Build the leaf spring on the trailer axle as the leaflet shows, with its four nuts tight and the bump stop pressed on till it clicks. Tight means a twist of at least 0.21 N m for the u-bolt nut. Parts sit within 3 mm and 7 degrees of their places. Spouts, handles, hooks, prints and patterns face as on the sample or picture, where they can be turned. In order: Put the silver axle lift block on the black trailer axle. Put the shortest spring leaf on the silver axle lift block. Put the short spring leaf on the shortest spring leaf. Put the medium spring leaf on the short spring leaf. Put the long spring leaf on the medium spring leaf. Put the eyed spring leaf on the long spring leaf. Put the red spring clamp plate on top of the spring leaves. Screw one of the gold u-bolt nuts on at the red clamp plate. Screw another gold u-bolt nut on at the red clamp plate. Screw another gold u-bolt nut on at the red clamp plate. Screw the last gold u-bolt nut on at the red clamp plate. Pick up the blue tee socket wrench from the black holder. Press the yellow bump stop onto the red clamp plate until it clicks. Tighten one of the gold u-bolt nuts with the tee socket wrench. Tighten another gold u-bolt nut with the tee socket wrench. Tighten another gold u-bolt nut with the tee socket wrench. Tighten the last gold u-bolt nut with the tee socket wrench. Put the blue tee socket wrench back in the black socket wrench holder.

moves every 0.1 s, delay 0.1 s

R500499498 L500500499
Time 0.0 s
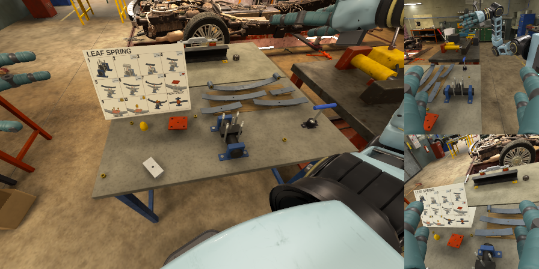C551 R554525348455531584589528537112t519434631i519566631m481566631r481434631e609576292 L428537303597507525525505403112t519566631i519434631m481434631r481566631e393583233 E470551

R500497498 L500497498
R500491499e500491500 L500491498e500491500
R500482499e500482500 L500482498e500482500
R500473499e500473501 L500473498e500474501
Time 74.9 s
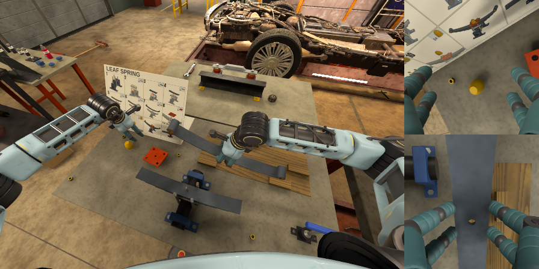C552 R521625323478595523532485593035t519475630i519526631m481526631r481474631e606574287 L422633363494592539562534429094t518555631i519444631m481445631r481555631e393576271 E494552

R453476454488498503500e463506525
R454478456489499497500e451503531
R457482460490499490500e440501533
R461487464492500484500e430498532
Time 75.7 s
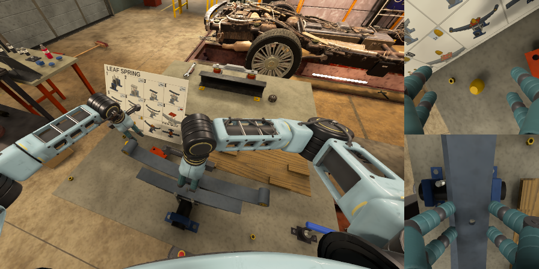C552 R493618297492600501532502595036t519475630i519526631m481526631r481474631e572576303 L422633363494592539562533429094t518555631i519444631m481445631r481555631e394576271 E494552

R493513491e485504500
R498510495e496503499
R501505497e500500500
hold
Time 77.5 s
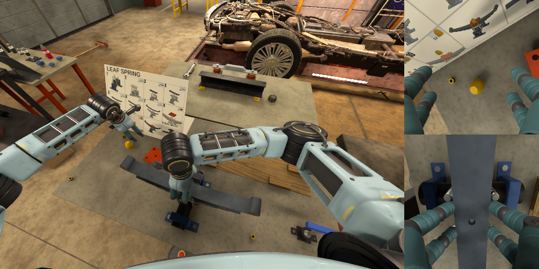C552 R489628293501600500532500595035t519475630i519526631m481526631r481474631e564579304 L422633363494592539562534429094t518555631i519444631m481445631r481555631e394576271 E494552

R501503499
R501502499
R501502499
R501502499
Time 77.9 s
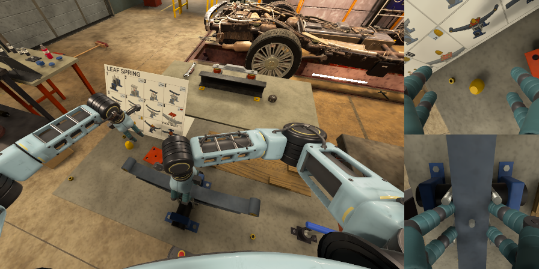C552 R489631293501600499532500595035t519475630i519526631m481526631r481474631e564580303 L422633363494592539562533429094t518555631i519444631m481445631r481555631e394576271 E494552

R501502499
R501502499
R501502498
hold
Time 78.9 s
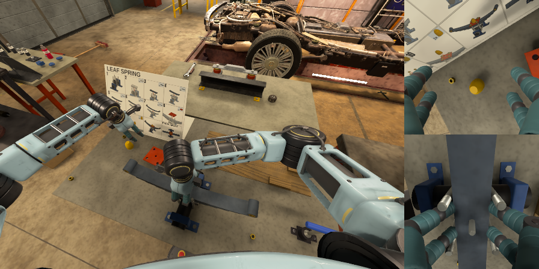C552 R489634294501600500532500595035t519475630i519526631m481526631r481475631e564582303 L422633363494592539562534429094t518555631i519444631m481445631r481555631e394576272 E494552

R501499499t500498500i500502500m500502500r500498500 L517502486497476490500
R501498499t500496500i500504500m500504500r500496500 L522503483497467486500
R501492499t500493500i500506500m500506500r500493500 L523504481498460484500
R501483499t500492501i500507500m500507500r500492500 L523504481499457483500
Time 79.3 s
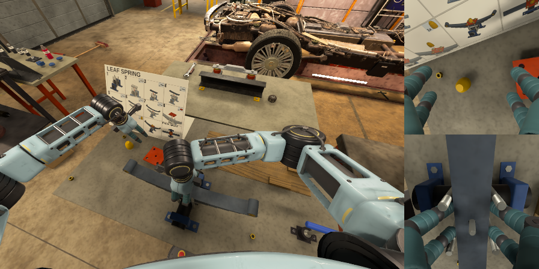C552 R489634294501600500532500595041t518472630i519529631m481529631r481472631e564582303 L426634359495594535580525445094t518555631i519444631m481445631r481555631e395577272 E494552

R501472499t500493501i500507500m500506500r500495500 L522505481499456483500
R503465501501500501500t500498500i500503500m500503500 L522504482500456483500e505516495
R511464510503500507500m500501500 L521506483499455483500
R520468519505500514500i500499500m500499500 L520507483497455484500
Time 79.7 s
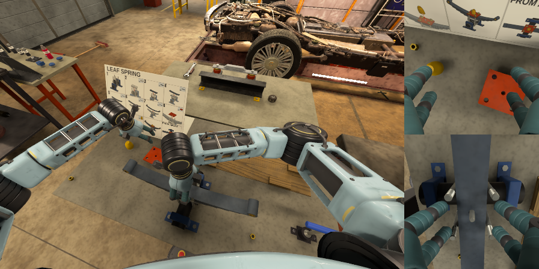C552 R489626294501600500532500595056t518464631i519536631m481535631r481465631e564579304 L434636353497595532599506492094t518555631i519444631m481445631r481555631e396581270 E494552

R527480527507500519500t500501500 L520508484493455486500
R532492532508500521500 L520509485489456487500
R536503538509500517500e567496476 L519511486486456489500
R540510544511500511500 L518514486484456491500
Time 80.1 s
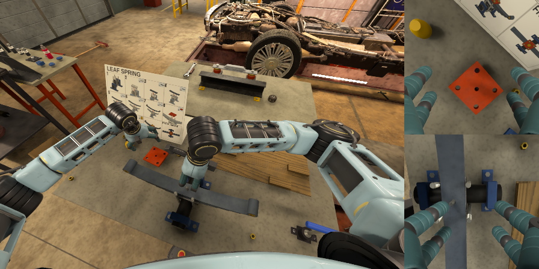C552 R496618302482598507532499595054t518465631i519535631m481535631r481465631e581577302 L440638348499597525590490543094t518555631i519444631m481445631r481555631e399586270 E494552

R542517548512501503500 L516519487483458494500
R543522549512502496500 L513522489484461496500
R542527549512502490500 L509522492488471498500
R540531546510502487500 L505518495494483499500
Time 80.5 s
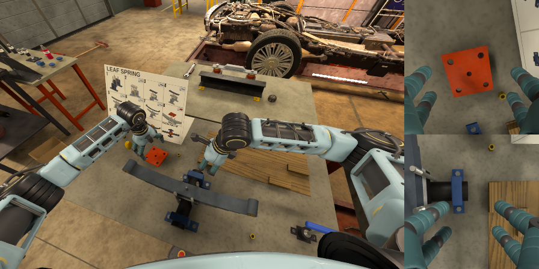C552 R509623318475595519533490594053t518466631i519535631m481535631r481465631e598575293 L445644344500600506557496582094t518555631i519444631m481445631r481555631e406590274 E494552

R534537540508502488500 L502511497
R528541532506502492500 L500505498
R518537520505501496500
R510528510 L500500499500500500500
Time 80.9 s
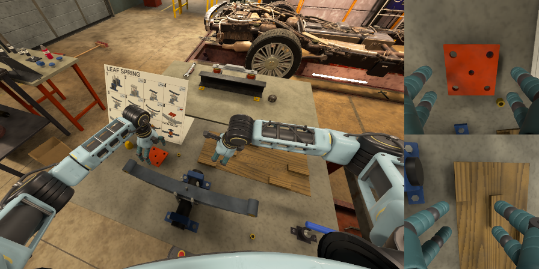C552 R521635333487595529533477592053t518466631i519535631m481535631r481465631e600576291 L447649342500600500544500590094t518555631i519444631m481445631r481555631e410592275 E494552

R504517503502500500500
hold
hold
hold
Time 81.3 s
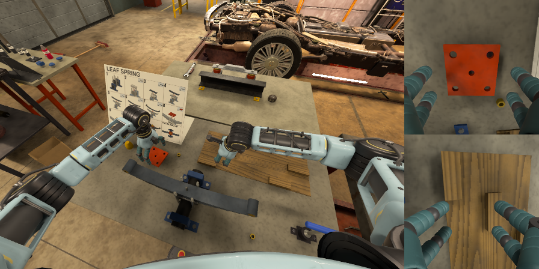C552 R524643336488594531533474591053t518466631i519535631m481535631r481465631e601579290 L447650342500600500544500590094t518555631i519444631m481445631r481555631e410592275 E494552

hold
L500507499
L500516499
L500522499
L500524499
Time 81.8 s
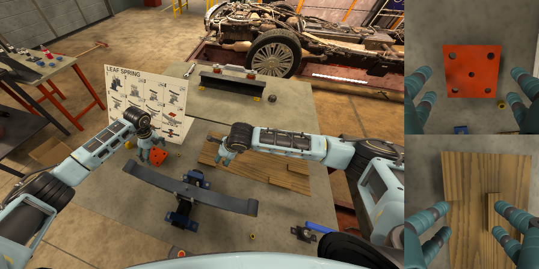C552 R524643336488594531533474591053t518466631i519535631m481535631r481465631e601579290 L446652342500600500544500590094t518555631i519444631m481445631r481555631e410593275 E494552

L500519499
L499513499
L499507499
hold
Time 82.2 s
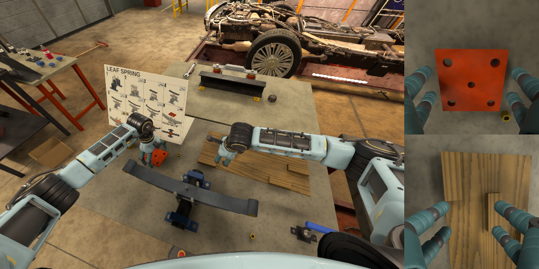C552 R524643336488594531533474591053t518466631i519535631m481535631r481465631e601579289 L447659342500600500544500590094t518555631i519444631m481445631r481555631e412594275 E494552

hold
hold
hold
Lt500494500i500505500m500504500r500495500
hold
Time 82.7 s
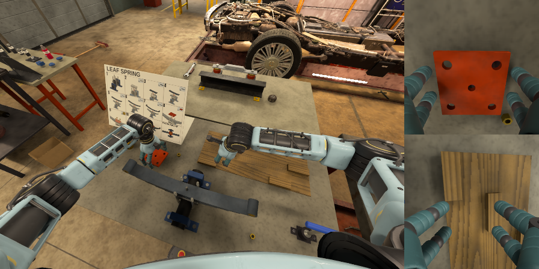C552 R524643336488594531533474591053t518466631i519535631m481535631r481465631e601579290 L446660342500600500544500590094t518555631i519444631m481445631r481555631e412594274 E494552

Lt500494500i500505500m500504500
Lt500494500i500505500m500504500r500495500
Lt500494500i500505500m500504500r500495500
Lt500500501i500505500m500504500r500495500
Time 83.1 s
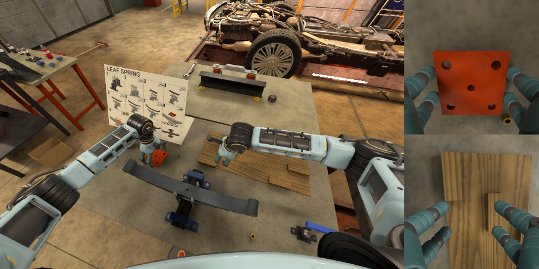C552 R524643336488594531533474591053t518466631i519535631m481535631r481465631e601579290 L446660342500600500544500590081t518547631i519450631m481450631r481549631e412594274 E494552

Lt500501500i500499500m500499500r500495500
Lt500493501i500509501m500508501r500492501
Lt500480499i500526499m500525499r500475499
Lt500471496i500543493m500542493r500459493
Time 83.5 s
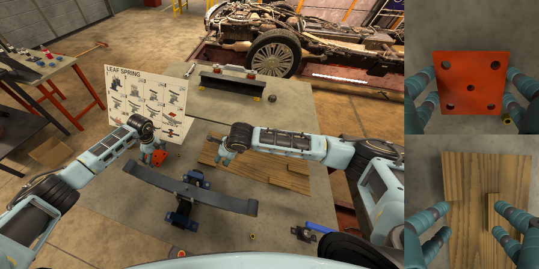C552 R524643336488594531533474591053t518466631i519535631m481535631r481465631e601579290 L446660342500600500544500590079t518546631i519451631m481451631r481547631e412594274 E494552

L500497498t500469495i500547491m500546491r500455490
L500492498i500547490m500546490
R500499499 L501481498502499500500t500471495r500457490
L501468498505499500500
L502459497510499500500
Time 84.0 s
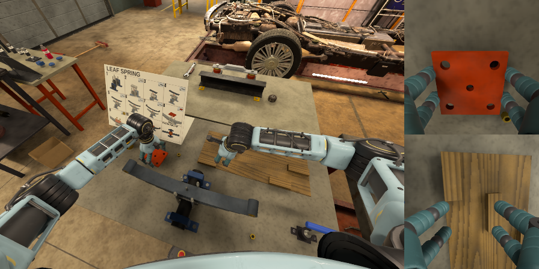C552 R524643335488594531533474591053t518466631i519535631m481535631r481465631e601579289 L447658342500600500544500590076t518544631i519452631m481452631r481545632e411594274 E494552

L503456496516499499500e479497484
L505457494520499499500
L507457493522499498500
L512454491519499498500
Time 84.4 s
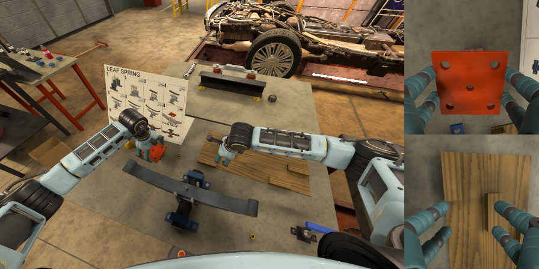C552 R524643336488594531533474591053t518466631i519535631m481535631r481465631e601579289 L447644342501599517543485589076t518544631i519452631m481452631r481545632e404593269 E494552

L520449488513498497500
L531451483507498496500
L542457479502498495500
L549467473499499494500
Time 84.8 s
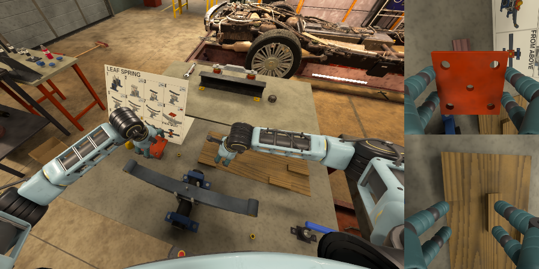C552 R524643336488594531533474591053t518466631i519535631m481535631r481465631e601579290 L453629339503594534540468586076t518544631i519452631m481452631r481545632e400591266 E494552

L553475467497499494500
L553481462496499492500
L550484457494499489500e517508509
L544485451490500487500e511505506
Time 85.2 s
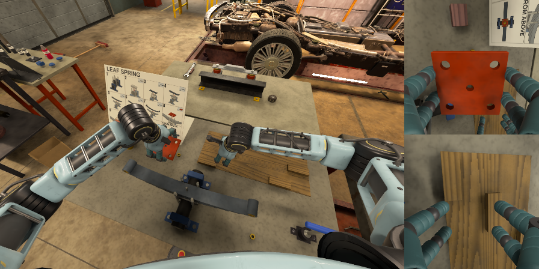C552 R524643336488594531533474591053t518466631i519535631m481535631r481465631e600579289 L470619329509594533536466587076t518544631i519452631m481452631r481545632e405593270 E494552

L538486447487501487500e508503504
L532487447484501491500e507496509
L526490451481500498500e511488519
L522495455481500507500e517481528
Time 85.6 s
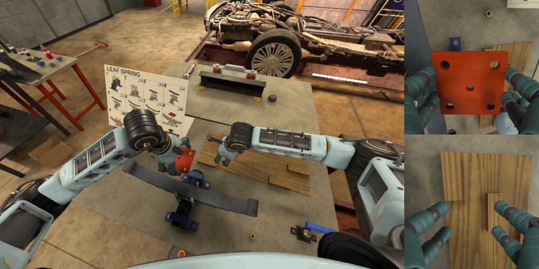C552 R524643336488594531533474591053t518466631i519535631m481535631r481465631e601579290 L484615312522595522532472591076t518544631i519452631m481452631r481545632e408594272 E494552

L519501459484499514500e523477533
L517511464488499517500e524476531
L513523471492499516500e520479525
L509527479495499512500e513483517
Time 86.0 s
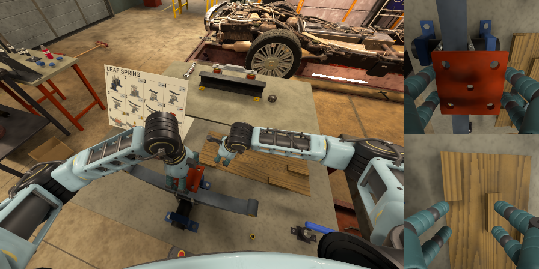C552 R524643336488594531533474591053t518466631i519535631m481535631r481465631e600579290 L490615298511599504532493594076t518544631i519452631m481452631r481545632e415588281 E494552

L504525488e505489509
L500516494499500503500e500493504
L499508497e499496502
hold
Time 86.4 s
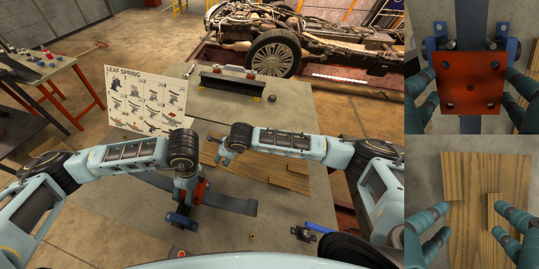C552 R524643336488594531533474591053t518466631i519535631m481535631r481465631e600579290 L492624293500600500532500595076t518544631i519452631m481452631r481545632e418584285 E494552

hold
hold
hold
L498499500
L495499502e494496500
